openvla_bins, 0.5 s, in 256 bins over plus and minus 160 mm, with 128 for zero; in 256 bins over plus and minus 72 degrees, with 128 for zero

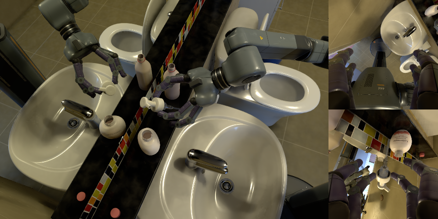R 3 -16 753, -78 35 52, 23 93 -28, 104, tips 22 -62 176, 22 62 176, -22 29 179, -22 -29 179. L 313 147 284, 4 48 88, -37 -81 46, 151, tips 22 88 176, 22 -88 176, -22 -88 176, -22 88 176. Camera 856, -4 -48 -88

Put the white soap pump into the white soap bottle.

107 143 102 118 86 150 176 128 128 128 128 128 128 128 128 128 128 128 128 128 128 128 128 128 128 255 128 128 128 128 128 128 128 128 128 128 128 128
